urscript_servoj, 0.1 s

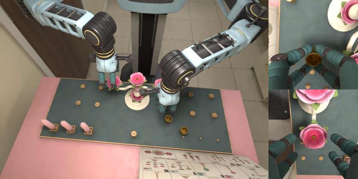R joints 89 40 -83 105 -90 96 -117, 456 -127 186, 0 0 -100, 100 4 0, 58, tips 19 -37 131, 19 37 131, -19 37 131, -19 -37 131. L joints 86 21 -85 77 85 -92 67, 538 75 152, 1 0 -100, -98 -21 -1, 3, tips 19 11 131, 19 -9 131, -19 -8 131, -19 9 131. Torso joints 689. Base. Camera 783 -6 696, -48 -5 -87, -9 100 -1
servoj([1.5484, 0.6933, -1.4520, 1.8302, -1.5668, 1.6715, -2.0425]) # right
rq_move(123) # right
set_thumb([0.019, -0.037, 0.131]) # right
set_index([0.019, 0.037, 0.131]) # right
set_middle([-0.019, 0.037, 0.131]) # right
set_ring([-0.019, -0.037, 0.131]) # right
servoj([1.4993, 0.3694, -1.4782, 1.3372, 1.4802, -1.6098, 1.1755]) # left
rq_move(247) # left
set_thumb([0.019, 0.011, 0.131]) # left
set_index([0.019, -0.009, 0.131]) # left
set_middle([-0.019, -0.008, 0.131]) # left
set_ring([-0.019, 0.009, 0.131]) # left
set_torso([0.689])
set_base([0.000, 0.000, 0.0000])

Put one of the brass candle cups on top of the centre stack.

servoj([1.5618, 0.7439, -1.4377, 1.8481, -1.5465, 1.6921, -2.0737]) # right
rq_move(121) # right
set_thumb([0.019, -0.038, 0.131]) # right
set_index([0.019, 0.038, 0.131]) # right
set_ring([-0.019, -0.038, 0.131]) # right
servoj([1.5941, 0.3600, -1.4398, 1.4772, 1.5785, -1.7100, 1.5422]) # left
rq_move(255) # left
set_thumb([0.019, 0.009, 0.130]) # left
set_index([0.019, -0.006, 0.130]) # left
set_middle([-0.019, -0.005, 0.130]) # left
set_ring([-0.019, 0.006, 0.130]) # left
set_torso([0.685])
set_base([0.000, 0.000, 0.0001])
